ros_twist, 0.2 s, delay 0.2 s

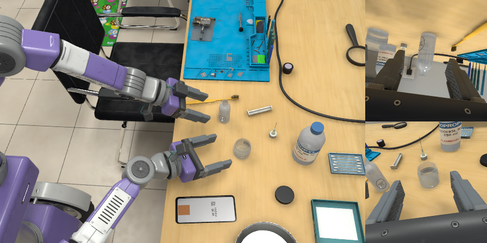R 697 195 65, 84 47 -28, 49 -87 0, 74. L 650 330 69, 82 11 -56, -13 99 0, 65. Camera 687 -243 866, -10 55 -83, 99 9 -6

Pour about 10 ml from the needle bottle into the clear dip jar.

right_twist: {linear: {x: 0.061, y: 0.030, z: -0.046}, angular: {x: 0.00, y: 0.00, z: 0.00}}
right_gripper: {position: 0.074}
left_twist: {linear: {x: 0.070, y: 0.014, z: -0.042}, angular: {x: 0.00, y: 0.00, z: 0.00}}
left_gripper: {position: 0.065}
